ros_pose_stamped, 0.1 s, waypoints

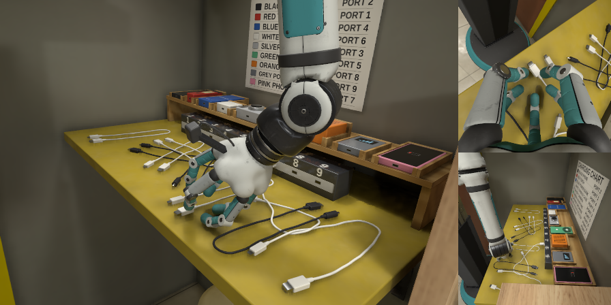R 320 -188 32, -23 60 -77, 97 12 -20, 43, tips 0 -30 147, 28 -9 147, 18 24 147, -17 24 146, -28 -9 146. Base. Camera 28 -582 300, 62 71 -34, 77 -64 5
pose: {position: {x: 0.3201, y: -0.1875, z: 0.0320}, orientation: {x: -0.648, y: -0.681, z: -0.147, w: 0.306}}
gripper: {position: 0.0434}
thumb: {thumb_x: 0.0000, thumb_y: -0.0300, thumb_z: 0.1466}
index: {index_x: 0.0277, index_y: -0.0095, index_z: 0.1467}
middle: {middle_x: 0.0176, middle_y: 0.0240, middle_z: 0.1466}
ring: {ring_x: -0.0172, ring_y: 0.0238, ring_z: 0.1462}
little: {little_x: -0.0278, little_y: -0.0089, little_z: 0.1461}
base: {forward: 0.0000, left: 0.0000, turn_left: 0.000}

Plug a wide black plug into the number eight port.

pose: {position: {x: 0.3223, y: -0.1950, z: 0.0443}, orientation: {x: -0.646, y: -0.682, z: -0.149, w: 0.308}}
gripper: {position: 0.0391}
thumb: {thumb_x: 0.0000, thumb_y: -0.0250, thumb_z: 0.1466}
index: {index_x: 0.0237, index_y: -0.0075, index_z: 0.1467}
middle: {middle_x: 0.0146, middle_y: 0.0200, middle_z: 0.1466}
ring: {ring_x: -0.0152, ring_y: 0.0208, ring_z: 0.1462}
little: {little_x: -0.0238, little_y: -0.0079, little_z: 0.1461}
base: {forward: 0.0000, left: -0.0002, turn_left: -0.001}
